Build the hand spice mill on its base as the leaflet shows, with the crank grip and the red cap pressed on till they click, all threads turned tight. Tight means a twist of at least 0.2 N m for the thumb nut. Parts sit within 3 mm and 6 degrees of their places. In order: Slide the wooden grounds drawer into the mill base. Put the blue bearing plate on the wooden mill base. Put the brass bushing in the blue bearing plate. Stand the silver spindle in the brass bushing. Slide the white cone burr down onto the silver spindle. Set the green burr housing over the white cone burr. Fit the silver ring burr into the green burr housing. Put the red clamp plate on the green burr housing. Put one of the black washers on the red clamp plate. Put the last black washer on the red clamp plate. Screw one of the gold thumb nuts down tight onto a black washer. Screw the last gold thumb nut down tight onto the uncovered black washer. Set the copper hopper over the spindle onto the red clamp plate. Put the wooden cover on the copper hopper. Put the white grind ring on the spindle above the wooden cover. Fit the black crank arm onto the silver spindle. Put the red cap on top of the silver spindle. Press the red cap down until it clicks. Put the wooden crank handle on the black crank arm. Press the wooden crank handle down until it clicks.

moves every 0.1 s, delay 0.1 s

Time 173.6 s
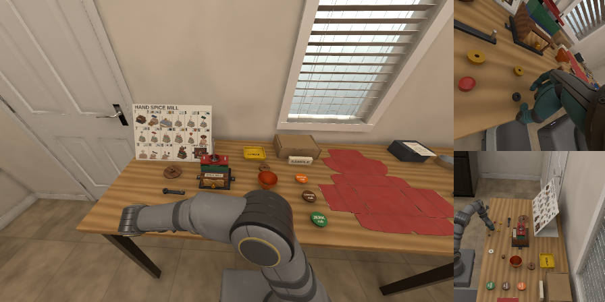C538 R463633314500600500575500566019t514517590i514562591m505537563e515555277

R495512508t500503499i500497499m500500499
R494517508t500501500i500499500m500499500
R496518506t500503500i500497500m500500499
R499513503t500500501i500500501m500500501
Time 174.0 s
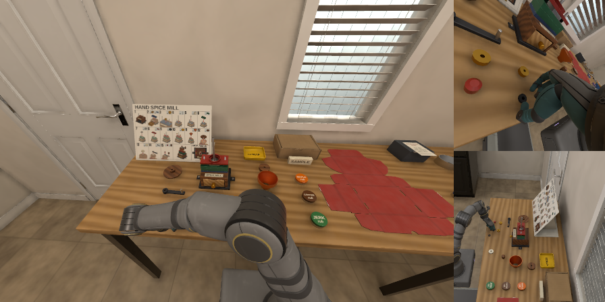C538 R461636316500600500575500566017t514519590i514560591m505537562e513557278

Rt500502500i500498500m500500499
R501503501t500499500i500501500m500500501
hold
Ri500501501
hold
